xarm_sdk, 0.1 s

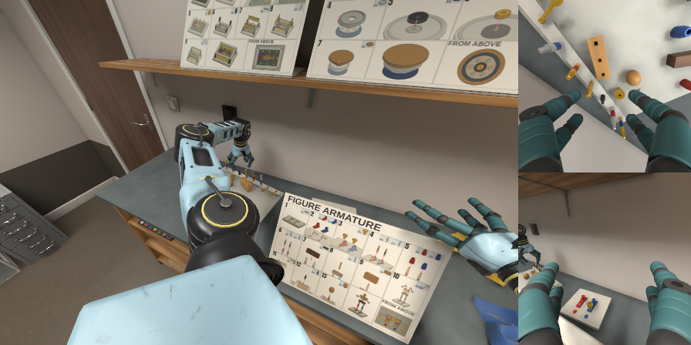R 566 206 337, 26 96 -8, 97 -26 0, 112, tips 19 -66 131, 19 66 131, -19 66 131, -19 -66 131. L 205 793 143, -2 18 -98, -100 -7 0, 59, tips 19 37 131, 19 -38 131, -19 -38 131, -19 38 131. Base. Head 72 38. Camera 79 86 656, 24 75 -62, 95 -30 0
right.set_servo_cartesian([566.3, 205.7, 337.1, -178.5, -85.5, 73.4])
right.set_gripper_position(850)
right.move_thumb(18.6, -66.0, 131.1)
right.move_index(18.6, 65.9, 131.1)
right.move_middle(-18.6, 65.8, 131.2)
right.move_ring(-18.6, -65.9, 131.1)
left.set_servo_cartesian([204.9, 792.8, 143.0, 179.8, 10.5, -85.9])
left.set_gripper_position(448)
left.move_thumb(18.5, 37.5, 130.9)
left.move_index(18.6, -37.6, 131.1)
left.move_middle(-18.6, -37.6, 131.0)
left.move_ring(-18.6, 37.6, 131.1)
base.move(0.0, 0.0, 0.0)
head.move(72.4, 38.3)

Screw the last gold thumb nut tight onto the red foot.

right.set_servo_cartesian([569.2, 203.2, 337.0, -178.5, -85.5, 73.5])
right.move_thumb(18.6, -65.8, 131.2)
right.move_index(18.6, 65.7, 131.2)
right.move_middle(-18.6, 65.7, 131.2)
right.move_ring(-18.6, -65.7, 131.2)
left.set_servo_cartesian([205.2, 792.3, 143.3, 179.8, 10.6, -86.1])
left.set_gripper_position(452)
left.move_thumb(18.5, 37.7, 130.9)
left.move_index(18.6, -38.0, 131.1)
base.move(-2.2, 2.1, -0.1)
